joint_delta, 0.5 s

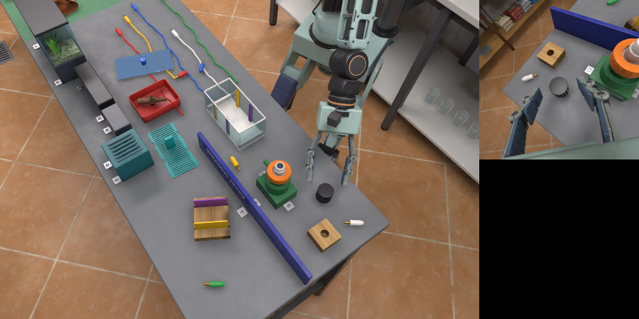R joints -28 14 -2 127 62 0 118, 524 234 84, 57 27 -77, 43 -90 0, 73. Torso joints 293. Base. Camera 1028 313 963, -41 -29 -86, -56 83 -1

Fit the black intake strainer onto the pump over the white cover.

R592527605492472466518497 B500500500
